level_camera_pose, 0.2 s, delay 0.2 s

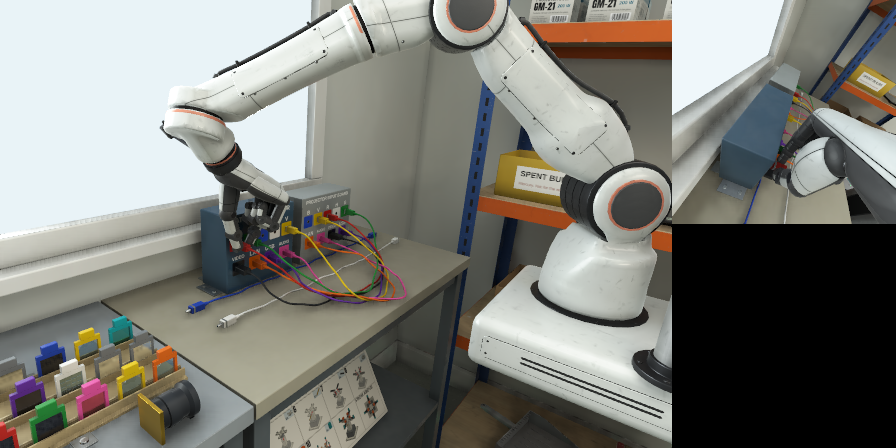R -166 306 834, -13 98 12, 68 0 73, 0, tips 19 52 177, 23 81 178, 9 64 89, -15 61 79, -31 60 72. Base. Camera 427, 2 30 95, 100 -6 0
R458577458487598512568500573000t500500500i500500500m500500500r500500500l500500500 B500500500

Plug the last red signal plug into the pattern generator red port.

R458577459486598512569501573000t505524491i505475490l501499500
